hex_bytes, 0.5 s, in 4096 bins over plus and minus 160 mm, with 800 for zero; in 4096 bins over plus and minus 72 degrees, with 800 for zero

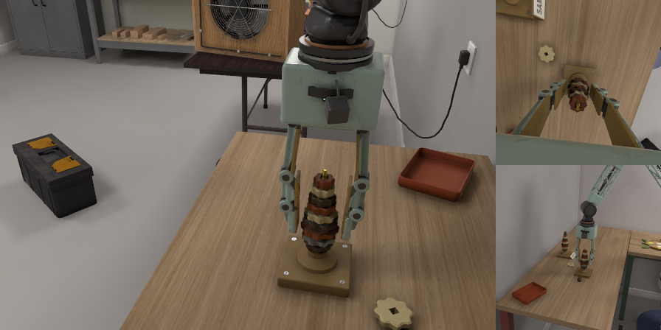R 106 402 550, 0 100 0, -98 0 22, 65. Base. Camera 1323, 0 49 87, 100 0 0

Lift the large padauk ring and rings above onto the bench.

7FF80178680080080EB31800800800
